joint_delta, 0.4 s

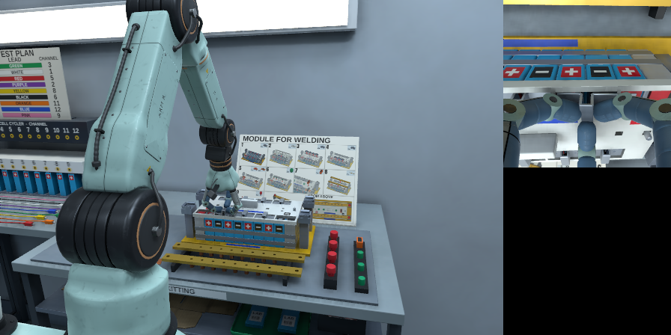R joints 0 21 115 7 23 -66, 481 8 108, 24 4 -97, 47 87 15, 12, tips 0 -14 132, 13 7 132, -11 6 132. Torso joints 272. Base. Camera -449 -319 526, 93 24 -28, 25 -97 -3

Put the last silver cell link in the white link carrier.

R500493499495509505488t500508495i492491493m501500500 B500500500
